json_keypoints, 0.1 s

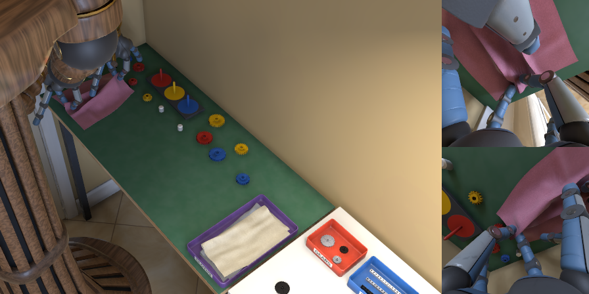R 606 204 844, 0 0 -100, 6 100 0, 0, tips 0 -10 181, 126 0 173, 0 10 182, -116 0 177. L 430 292 800, 0 3 -100, -6 -100 -3, 18, tips 0 25 179, 147 0 157, 0 -13 179, -142 0 161. Base. Camera -559 -953 2297, 56 34 -75, 55 -84 3
{"right": {"points": [605.8, 204.2, 964.3, 605.3, 194.3, 844.3, 606.5, 214.2, 844.3], "thumb": [0.0, -9.7, 180.5], "index": [126.1, -0.3, 172.8], "middle": [-0.1, 9.7, 182.1], "ring": [-115.7, 0.0, 177.4]}, "left": {"points": [429.1, 288.3, 919.9, 428.4, 272.7, 799.4, 430.8, 310.7, 800.5], "thumb": [0.0, 25.2, 179.3], "index": [146.5, 0.0, 157.1], "middle": [-0.4, -12.5, 179.5], "ring": [-142.0, 0.0, 161.2]}, "base": [0.0, 0.0, 0.000]}

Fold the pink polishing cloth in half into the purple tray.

{"right": {"points": [605.6, 204.3, 964.1, 605.0, 194.4, 844.1, 606.3, 214.3, 844.1], "thumb": [0.0, 7.2, 170.6], "index": [126.7, -0.3, 172.4], "middle": [0.2, -14.8, 166.4], "ring": [-115.5, 0.0, 177.4]}, "left": {"points": [430.0, 290.4, 920.0, 429.5, 277.5, 799.6, 431.5, 309.6, 800.5], "thumb": [0.0, 24.9, 179.2], "index": [146.6, 0.0, 157.4], "middle": [-0.4, -7.2, 178.6], "ring": [-146.4, 0.0, 157.1]}, "base": [0.0, -0.1, 0.000]}
